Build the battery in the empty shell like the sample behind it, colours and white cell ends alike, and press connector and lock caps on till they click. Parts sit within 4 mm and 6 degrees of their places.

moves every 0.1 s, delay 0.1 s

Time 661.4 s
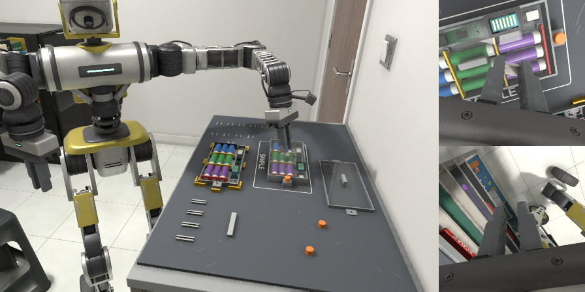C527 R405603395500600500410500544015e335534404 L544610453519596481446495416017e532559535

Re500498501 L443504472499479501500e508498460
L444505473498479501500
L450507476498481501500
L458511480499485501500
L473513488499490501500
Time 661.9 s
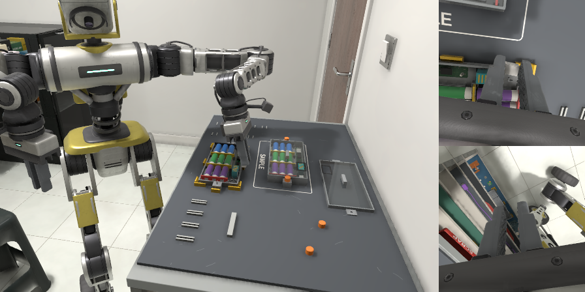C527 R405603395500600500410500544015e335534405 L516614439524596487478492403017e535560511

L487512494499495500500
L496508498
hold
hold
hold
L500504501500500501500
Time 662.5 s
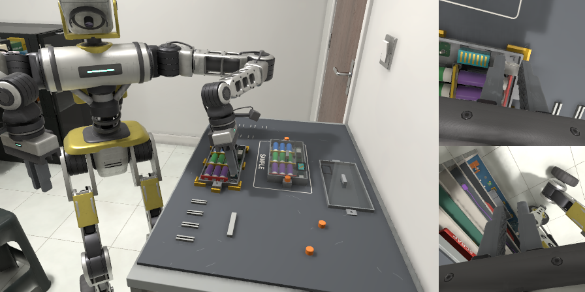C527 R405603395500600500410500544015e335534405 L512617438524596487482491402017e534562508

L501508502
L501511502500500501500
L500511502
L500510501
L500508500
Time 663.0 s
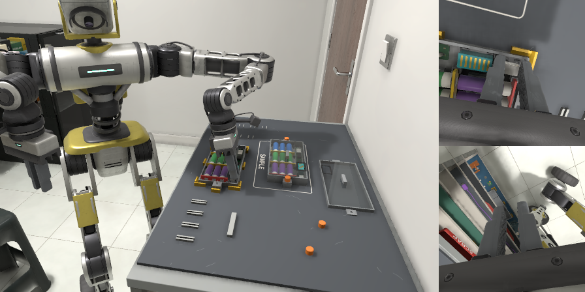C527 R405603395500600500410500544015e335534405 L513623438523596487483491402017e534563509

L500506500
L500505500
hold
L500502500501500500500
hold
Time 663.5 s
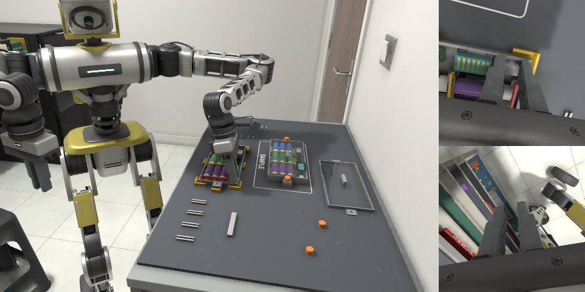C527 R405603395500600500410500544015e335534405 L513624438523596487483491402017e534564509

hold
L501501500
L501500500500500500510
L500500500500500500505
hold
L500500500
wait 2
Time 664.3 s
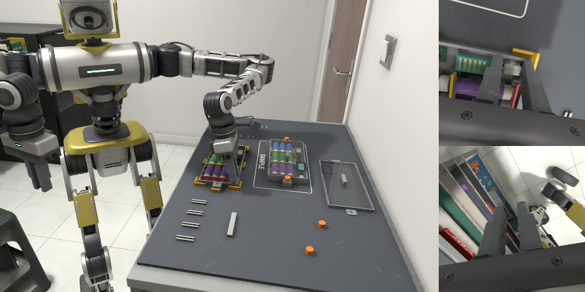C527 R405603395500600500410500544015e335534405 L513624438523596487482491402022e534564508

L500499501
L500494501
L500487501
L502478501
L508473502501500500500
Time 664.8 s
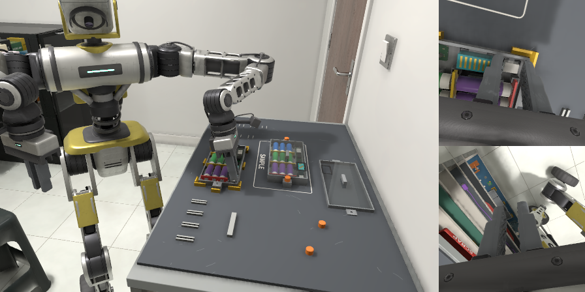C527 R405603395500600500410500544015e335534405 L513620439523597487482491402022e534562509

L523476501501500499500
L539484500501500499538
L550490500502500499500e502493513
L556492500502500498500
L559493500
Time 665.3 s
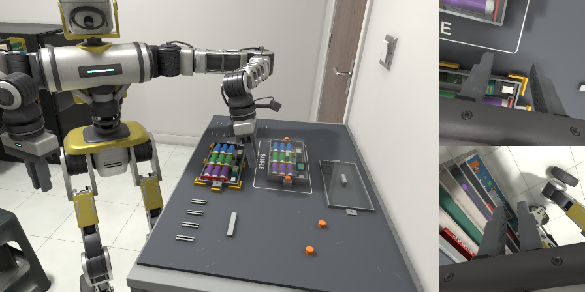C527 R405603395500600500410500544015e335533405 L531610439524596490482494402060e535559515

L560495500501500498500
L560496500502499497500
L560497499
L560500499502500498500
L558502499502500497500
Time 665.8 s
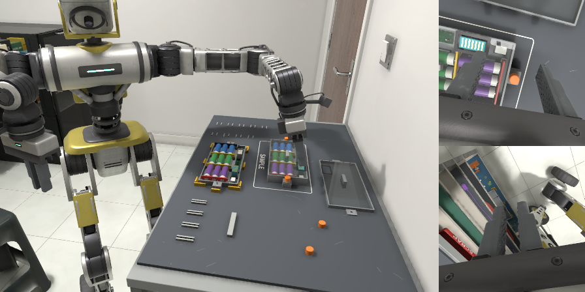C527 R405603395500600500410500544015e335533405 L565608439527596493483497401060e535559512

L551506499
L541509500501500498500
L526512500
L512512499
hold
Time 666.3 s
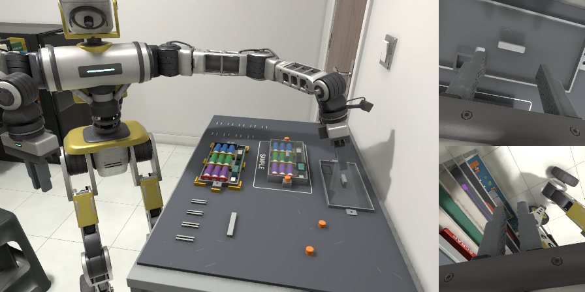C527 R405603395500600500410500544015e335533405 L586612439529595495483500401060e534561504

L500502499
hold
hold
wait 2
L500500499
hold
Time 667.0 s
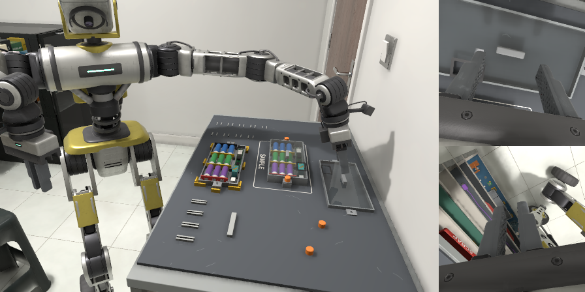C527 R405603395500600500410500544015e335533405 L587613439530595495483500401060e534561504

hold
hold
L501506500
L502512500500501500500
L505518500e499503497
L506521500
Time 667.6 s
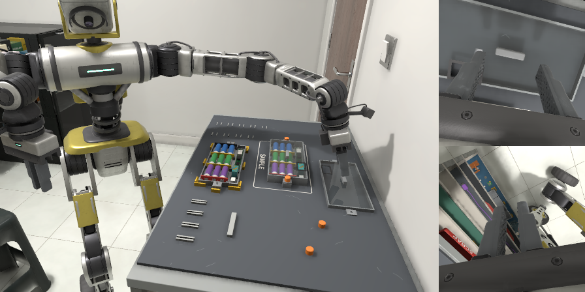C527 R405603395500600500410500544015e335533405 L587617439530595495482500402060e533562503

L506519499500500499500
L504514500
L502506500
hold
hold
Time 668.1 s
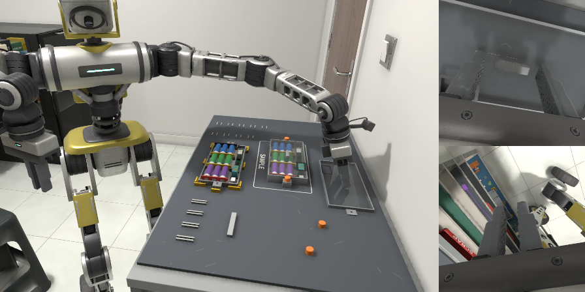C527 R405603395500600500410500544015e335533405 L590624439531595495482500402060e533564501

L500500500500500500471
hold
hold
hold
L500499500
L500494500
